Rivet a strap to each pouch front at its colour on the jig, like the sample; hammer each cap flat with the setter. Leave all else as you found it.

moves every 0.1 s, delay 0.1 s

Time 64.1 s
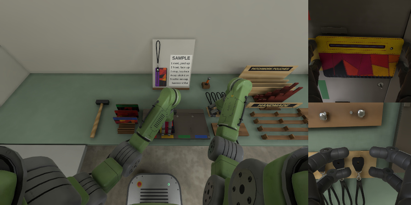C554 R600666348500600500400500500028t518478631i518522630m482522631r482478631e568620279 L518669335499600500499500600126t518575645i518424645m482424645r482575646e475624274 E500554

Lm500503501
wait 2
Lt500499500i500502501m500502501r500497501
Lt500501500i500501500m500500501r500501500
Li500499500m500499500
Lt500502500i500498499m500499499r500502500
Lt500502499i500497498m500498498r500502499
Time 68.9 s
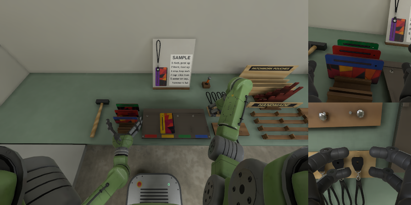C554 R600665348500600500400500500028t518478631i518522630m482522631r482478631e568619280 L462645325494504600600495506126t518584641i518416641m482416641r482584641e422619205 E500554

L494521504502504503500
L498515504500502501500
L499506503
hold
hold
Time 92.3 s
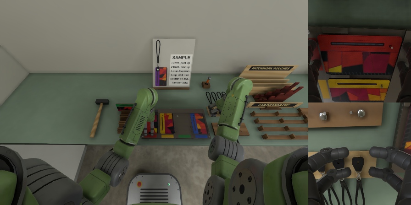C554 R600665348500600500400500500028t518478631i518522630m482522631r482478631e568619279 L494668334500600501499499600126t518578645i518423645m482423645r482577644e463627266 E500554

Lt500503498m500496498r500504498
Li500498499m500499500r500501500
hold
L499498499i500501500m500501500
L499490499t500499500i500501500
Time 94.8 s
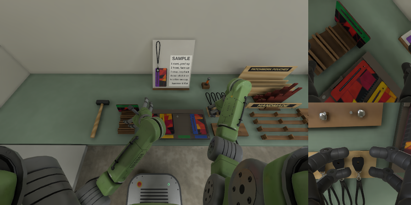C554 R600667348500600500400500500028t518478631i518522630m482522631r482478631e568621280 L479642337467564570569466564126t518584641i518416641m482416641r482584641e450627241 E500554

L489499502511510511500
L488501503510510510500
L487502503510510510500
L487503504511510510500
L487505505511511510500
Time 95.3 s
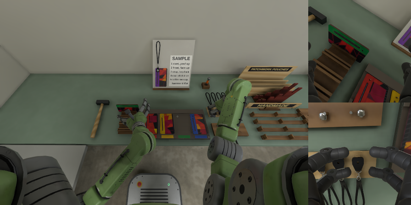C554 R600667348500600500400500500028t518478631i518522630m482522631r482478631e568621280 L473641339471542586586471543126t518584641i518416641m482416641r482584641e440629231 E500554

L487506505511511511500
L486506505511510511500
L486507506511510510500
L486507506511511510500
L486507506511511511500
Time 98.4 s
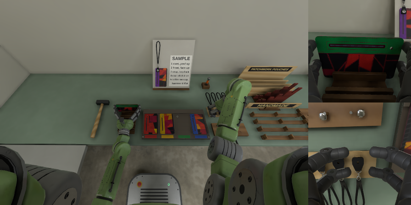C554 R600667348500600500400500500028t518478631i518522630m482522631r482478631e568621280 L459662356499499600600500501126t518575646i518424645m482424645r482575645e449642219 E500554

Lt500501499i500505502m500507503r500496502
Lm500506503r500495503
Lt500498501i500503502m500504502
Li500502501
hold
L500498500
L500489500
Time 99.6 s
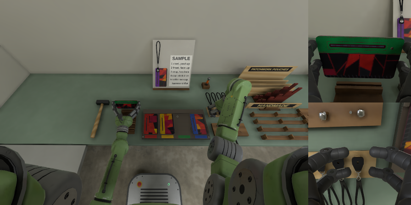C554 R600667348500600500400500500028t518478631i518522630m482522631r482478631e568621280 L460650355499499600600499501126t518576645i518425645m482425645r482576645e448639217 E500554

L521476492492492492500e483490510
L525484491490490490500
L527490490489490489500
L526491490489490489500t500498501
L526493489489489489500
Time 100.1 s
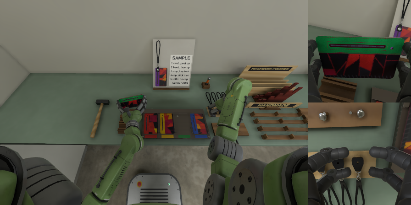C554 R600666348500600500400500500028t518478631i518522630m482522631r482478631e568620280 L471639351484516597597485518126t518576645i518425645m482425645r482576645e441632225 E500554

L527493489489489489500
L527493489489489489500
L526494490489489489500
L526496491489489489500
L526497492489489489500
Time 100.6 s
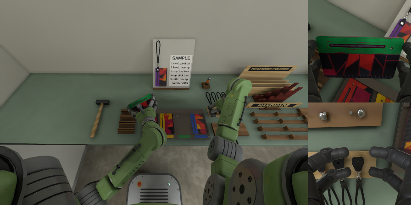C554 R600666348500600500400500500028t518478631i518522630m482522631r482478631e568620280 L486636346472540587587472541126t518576645i518424645m482425645r482575645e449631241 E500554

L526499492488489489500
L526500493488489488500
L526502494489489488500
L525503494489489489500
L525504495489489489500
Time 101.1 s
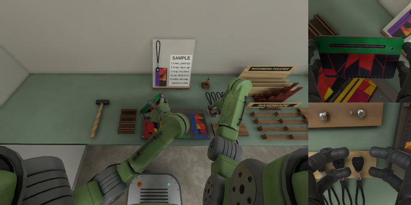C554 R600666348500600500400500500028t518478631i518522630m482522631r482478631e568620280 L501637342466563570569466564126t518576645i518424645m482425645r482575645e465625254 E500554

L525505496489489489500m500504502
L525507496488490488500
L525506496489490488500
L525506496489490489500
L525507496489490489500m500504501
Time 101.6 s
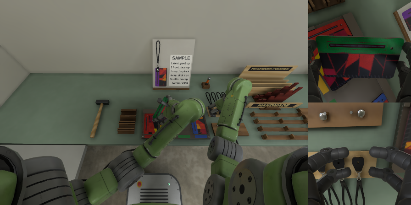C554 R600666348500600500400500500028t518478631i518522630m482522631r482478631e568620279 L515641339469582548547470583126t518576645i518424645m482424646r482575645e479618264 E500554

L525507496489490488500
L525506496489489488500
L524506496489489488500e514488517
Re500500501 L525507496489490488500e510486515
L524507496490490489500
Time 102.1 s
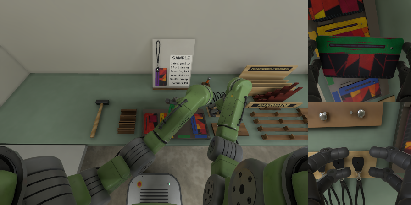C554 R600667348500600500400500500028t518478631i518522630m482522631r482478631e567620279 L530646337480595523523481596126t518576645i518424645m482424645r482575645e488611274 E500554

L524508496490490489500
L523512496490490489500
L520517497491491490500
L512520498495494493500
L505519499498498496500
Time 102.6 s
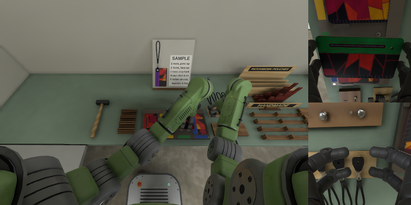C554 R600667348500600500400500500028t518478631i518522630m482522631r482478631e567621279 L544653334496600502502498600126t518576645i518424645m482424645r482575645e493611282 E500554

L500512498
hold
L499500499i500502501
hold
Lr500495502
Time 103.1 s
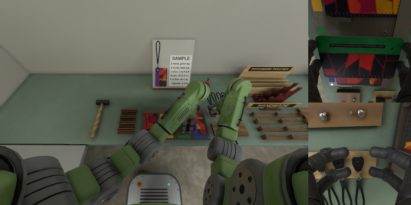C554 R600667348500600500400500500028t518478631i518522630m482522631r482478631e567621279 L546658334499600500500500600126t518576645i518424645m482424645r482575645e492614282 E500554

Li500503501
hold
L496504499
L494510499
L492515499500499500500
L492516500
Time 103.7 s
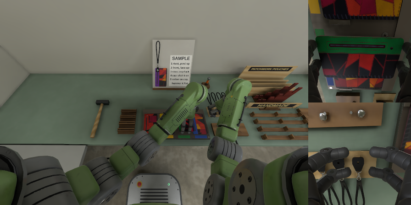C554 R600667348500600500400500500028t518478631i518522630m482522631r482478631e567621279 L544661334500600500500500600126t518576645i518424645m482424645r482575645e491616282 E500554

L494514500
L497511499
L498509499
L499507499
L499504499
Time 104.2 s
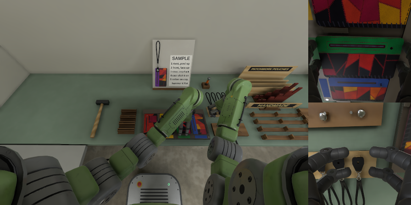C554 R600667348500600500400500500028t518478631i518522630m482522631r482478631e567621279 L542669334499600500499500600126t518576645i518424645m482424645r482575645e489619281 E500554

L499501499
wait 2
Lt500499500i500502500m500503501r500497501
L499499499500500501500t500499500i500501500m500501500r500499500
Lt500501500i500499500m500499500r500501500
Lt500502500i500498499m500498500r500502500
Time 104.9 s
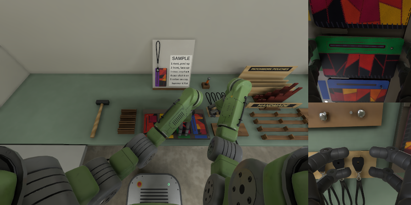C554 R600667348500600500400500500028t518478631i518522630m482522631r482478631e567621279 L543669335499600500499500600126t518576645i518424645m482424645r482576645e490620281 E500554

Lt500503500i500498499m500498500r500502500
Lt500503499i500497498m500497499r500503499
Lt500505496i500494496m500495496r500505496
Lt500503497i500495497m500496497r500504497
Lt500502499i500498499m500498499r500502498
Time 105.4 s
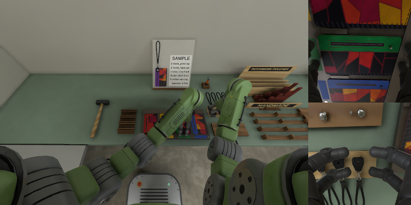C554 R600667348500600500400500500028t518478631i518522630m482522631r482478631e567621279 L543669335498600500499500600126t518580643i518420643m482420644r482579644e490620281 E500554

Lt500500501i500501501
L499497499t500499501
L499490499m500501500
L499483499m500501500
L499476499
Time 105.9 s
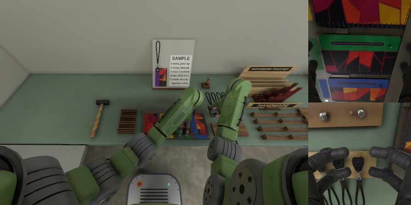C554 R600667348500600500400500500028t518478631i518522630m482522631r482478631e567621279 L542668334498600500499500600126t518581643i518419642m482418643r482581642e490619281 E500554

L499475499
L499480499
L499488499500500500500
L499494499
hold
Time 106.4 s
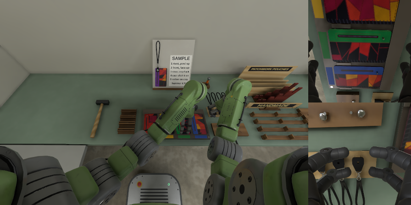C554 R600667348500600500400500500028t518478631i518522630m482522631r482478631e567621279 L543657335499600500499500600126t518581643i518419642m482419642r482581642e490615282 E500554

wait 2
Lt500499501i500501501m500501501r500499501
Lt500497502i500503502m500503502r500497502
Lt500495503i500505503m500505503r500494503
Lt500494503i500506504m500506504r500494504
Lr500495503
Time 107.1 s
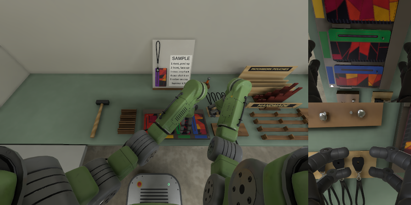C554 R600667348500600500400500500028t518478631i518522630m482522631r482478631e567621279 L543657334499600500499500600126t518577645i518422644m482422645r482578644e491614282 E500554

hold
Lm500502500
Li500501500
Lt500498500i500502500m500502500r500498500
R501505500 L491499501500497500500t500493500i500507500m500507500r500492500
R502512501499499500500 L481498503500494500500t500488500i500511500m500512500r500488500
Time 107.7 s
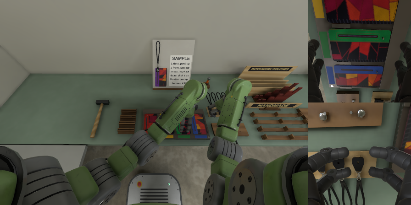C554 R600667348500600500400500500028t518478631i518522630m482522631r482478631e567621279 L542657335499600500499500600126t518572647i518427647m482427647r482573647e490614282 E500554

R501514501 L469498505500490500500t500489500i500511500m500511500r500489500
R500512501t500503500i500498500m500498500r500502500 L458498507500487500500t500492499i500510499m500510499r500489499
R499507499t500506500i500495500m500495500r500505500 L451498508500485500500t500494500i500510500m500511500r500489500
Rm500495500r500505500 L449497507500483500500t500495500i500511500m500511500r500489500
Rt500504500i500495500m500495500r500505500 L447497507500482501500t500494500i500512500m500512500r500488500
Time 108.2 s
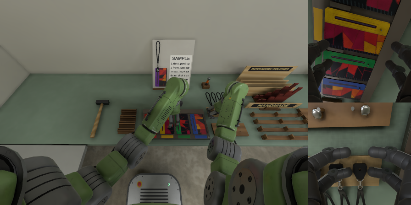C554 R601673349500600499400500499022t518482631i518519631m482519631r482481631e568623280 L522656338499600500476500597097t518557647i518444647m482446647r482554647e480617279 E500554

Rt500502500i500496500m500496500r500504500 L447498507500483501500t500493500i500511498m500511496r500488496
Rt500502500m500497500 L447499506500483501500t500492500i500511493m500511492r500488491
Rt500499499i500498499m500497498r500503498 L447499505500482501500t500492500i500512487m500513486r500487485
Rt500500498i500496498m500494497r500506497 L447500504500482501500t500491496i500511486m500510487
L447500503500483501500t500491492i500504493m500504493r500497493
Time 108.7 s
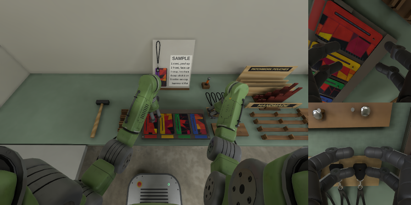C554 R601673349500600500400500499014t518484630i518514630m482517631r482484631e568623280 L494655342499600500445500584066t518546647i518464637m482466636r482533635e467619275 E500554

Rt500501499i500497498m500493497r500507497 L447500502499483500500t500491490i500503496m500502497r500499498
Rt500501499i500497498m500492496r500507496 L447500501500482500500t500490488r500499499
Rt500502499r500508495 L447501500500482501500t500490497i500508497m500508497r500492497
Ri500498499m500491495r500509495 L447501500500483501500t500504504i500500499m500500499r500500499
L447501499500483501500t500503501i500499500m500499500r500501500
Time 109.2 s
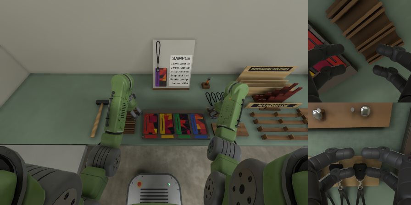C554 R601673349500600499400500499008t518486628i518510627m482517631r482484630e568623280 L465656343500600499421500561043t518531635i518472630m482472630r482528630e457620272 E500554

Rr500509496 L448501498500483501500t500499494
L448501497500483501500
L447502496500482501500
L448502495500482501500
L449502494500483501500
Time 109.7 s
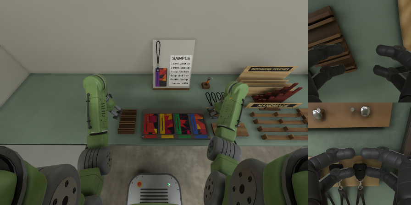C554 R601673349500600499400500499007t518487628i518509627m482517631r482484631e568623280 L436657341500600499405500531045t518531631i518469631m482470630r482531630e449621271 E500554

L451502493500484501500
L456502494500486501500
L466501495500489501500
L476500496500492501500
L488500497500496500500
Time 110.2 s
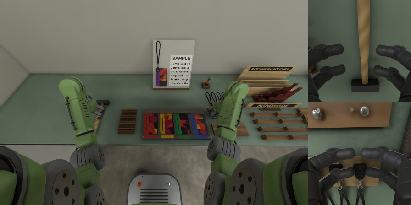C554 R601673349500600499400500499007t518487628i518509627m482517631r482484631e569623280 L413658338500600499400500506045t518531631i518469631m482470630r482531630e441622272 E500554

hold
hold
L500500499500500501500
hold
L500499499
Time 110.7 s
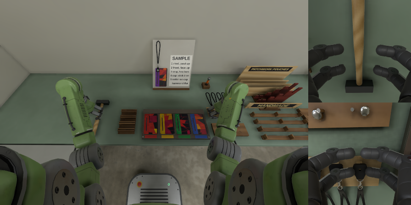C554 R601673349500600499400500499007t518487628i518509627m482517631r482484631e568623280 L411658338500600499400500503045t518531631i518469631m482470630r482531630e440622273 E500554

R500493501t500499500i500501500m500492496r500507496
R500484503t500500501i500499500m500491496r500509496
R500472506t500501500
R500461509t500501500i500499500
R496455511
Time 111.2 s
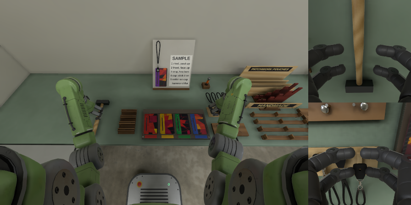C554 R601664351500600500400500499006t518487628i518509627m482517631r482484631e569620282 L411658338499600499400499504045t518531631i518469631m482470630r482531630e440622272 E500554

R491453512
R480458512
R465470510
R455482508
R450492507
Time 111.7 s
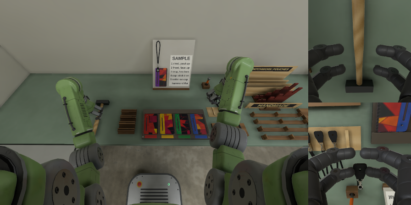C554 R587643358500600500400500499006t518487628i518508627m482517631r482484631e565606288 L411658338499600499400499504045t518531631i518469631m482470630r482531630e440622272 E500554

R449497506
R449498505
R449499505
R449499505
R449499505
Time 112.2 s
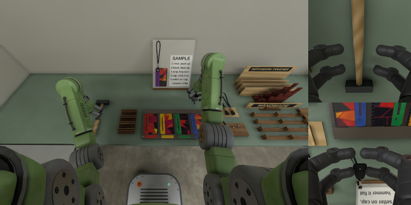C554 R561643361501600499400501500006t518487628i518508627m482517631r482484631e556607289 L411658338499600499400499504045t518531631i518469631m482470630r482531630e440622272 E500554

R449498505
R449498505
R449498505
R449498505
R449498505
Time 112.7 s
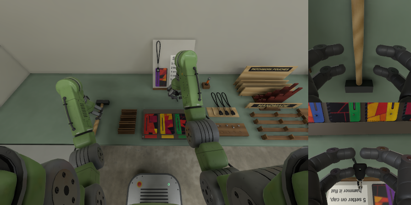C554 R533642364501600499400501499006t518487628i518508627m482517631r482484631e545607293 L411658338499600499400499504045t518531631i518469631m482470630r482531630e441622272 E500554

R450499505501500501500
R450499505
R449498505
R450498506
R450499504
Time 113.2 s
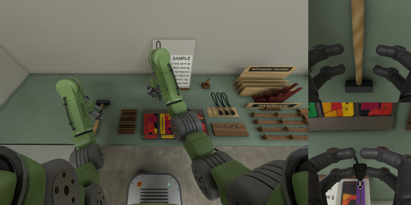C554 R505642367501600499400501500006t518487628i518508627m482517631r482484631e532606299 L411658338499600499400499504045t518531631i518469631m482470630r482531630e441622272 E500554

R451501500
R464510488
R483521473
R500529462
R509531459
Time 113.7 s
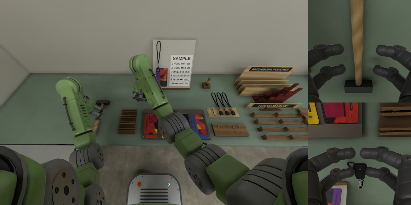C554 R486649361500600500400500499006t518487628i518508627m482517631r482484631e522610299 L412658338500600499400500504045t518531631i518469631m482470630r482531630e441622272 E500554

R512529461500501500500
R511527464
R507523474
R504519485
R502512494
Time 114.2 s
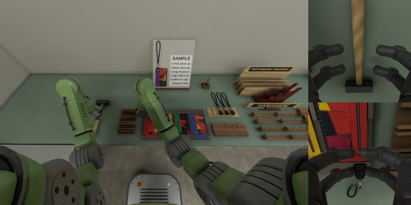C554 R490663344500600501400500500006t518487628i518508627m482517631r482484631e528626282 L411658338500600499400500504045t518531631i518469631m482470630r482531630e441622273 E500554

R502505498
hold
hold
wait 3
R502499499
hold
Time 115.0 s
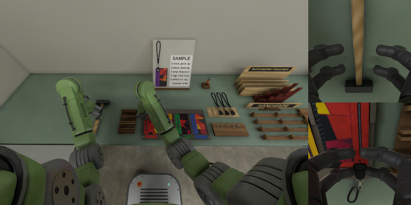C554 R491666343500600500400500500006t518487628i518508627m482517631r482484631e529628281 L411658338500600499400500504045t518531631i518469631m482470630r482531630e441622273 E500554

hold
hold
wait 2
R500508499
R500516500
R501516500
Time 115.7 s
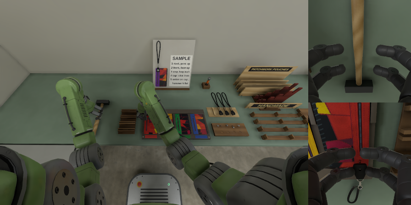C554 R491667343500600500400500500006t518487628i518508627m482517631r482484631e529629280 L411658338500600499400500504045t518531631i518469631m482470630r482531630e441622273 E500554

R501511500
R501506499
L501499499
hold
hold
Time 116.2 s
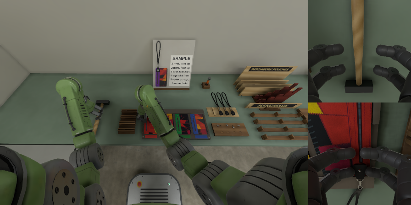C554 R491672343500600500400500500006t518487628i518508627m482517631r482484631e530631280 L411658338500600499400500504045t518531631i518469631m482470630r482531630e441622272 E500554

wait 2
Rt500499500i500501500r500508496
Rt500497501i500505501m500496497r500504497
Rt500493502i500510503m500502499r500498499
Rt500492502i500513503m500506500r500494500
Rr500493500
Rr500495501
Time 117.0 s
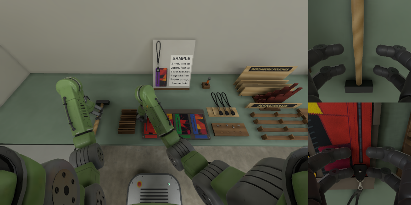C554 R491673343500600500400500500023t518480630i518519630m482520630r482481630e530631279 L411658338500600499400500504045t518531631i518469631m482470630r482531630e441622273 E500554

hold
Rt500499500
R501496499
R501487499
R504478500t500501500r500501500
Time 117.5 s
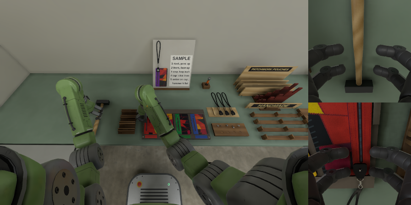C554 R491671343500600500400500500029t518477630i518522630m482522631r482477631e530631280 L411658338500600499400500504045t518531631i518469631m482470630r482531630e441622272 E500554

R515474500
R529476500
R543486500
R551496501
R553500501
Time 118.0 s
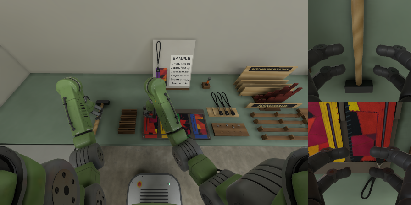C554 R505661343500600500400500500028t518478630i518522630m482522631r482478631e535627279 L412658338500600499400500504045t518531631i518469631m482470630r482531630e441622273 E500554

R554500501
R553499501
R553499501
R553500501
R553500502
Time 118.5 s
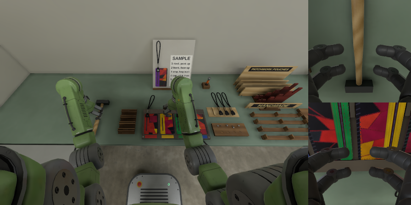C554 R534661345499600500400499500028t518478630i518522630m482522631r482478631e546626274 L411658338500600499400500504045t518531631i518469631m482470630r482531630e441622273 E500554

R553499502
R553500501
R553500501
R552499501
R553499501
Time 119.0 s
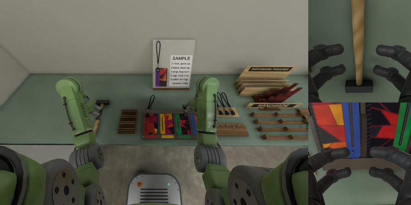C554 R563661346499600500400499500028t518478630i518522630m482522631r482478631e554625274 L411658338500600499400500504045t518531631i518469631m482470630r482531630e440622273 E500554

R553499501
R553499501
R552499502
R552499501
R551500501
